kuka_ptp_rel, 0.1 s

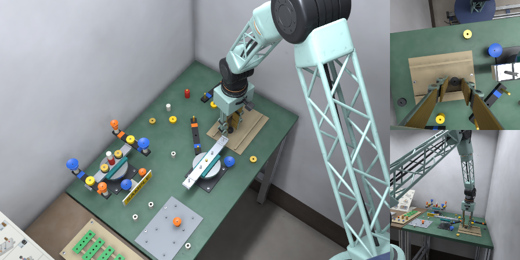R joints 27 42 113 0 24 -12, 662 -319 31, 0 0 -100, 26 97 0, 44. Torso joints 151. Base. Camera 240 432 1312, 34 -43 -84, -80 -60 -1

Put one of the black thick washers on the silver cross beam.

GRIP(33.7)
